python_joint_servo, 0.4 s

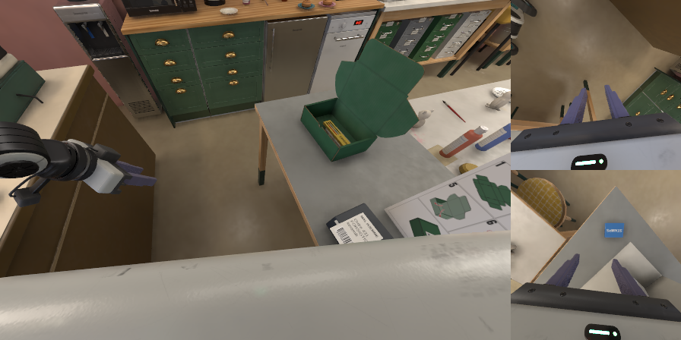R joints 69 124 -99 70 111 -70 -104, 37 -761 113, 0 0 -100, -72 70 0, 79. L joints 99 79 -111 132 67 -62 19, 417 289 130, 38 -10 -92, 61 77 17, 44. Torso joints 392. Base. Head -5 57. Camera 140 -6 548, 54 -5 -84, -9 -100 0
right.servo_j([1.209, 2.159, -1.732, 1.226, 1.937, -1.215, -1.816])
right.gripper.move(0.079)
left.servo_j([1.736, 1.377, -1.945, 2.312, 1.165, -1.085, 0.335])
left.gripper.move(0.044)
torso.move(0.392)
base.move(0.000, 0.000, 0.000)
head.move(-0.089, 0.996)

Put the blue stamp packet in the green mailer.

right.servo_j([1.309, 2.215, -1.836, 1.060, 1.954, -1.250, -2.171])
left.servo_j([1.736, 1.376, -1.945, 2.311, 1.165, -1.086, 0.335])
